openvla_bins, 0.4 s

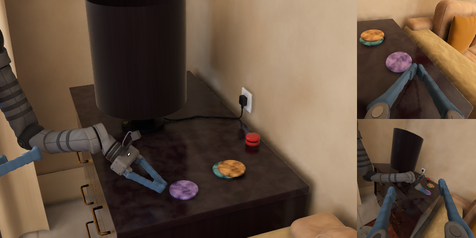R -382 94 1053, 51 -32 79, 79 -19 -59, 124. L -54 209 1362, 80 60 0, -33 44 -83, 0. Camera 866, -1 -89 -46

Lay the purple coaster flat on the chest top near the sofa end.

128 128 128 128 128 128 255 133 123 130 129 125 133 82
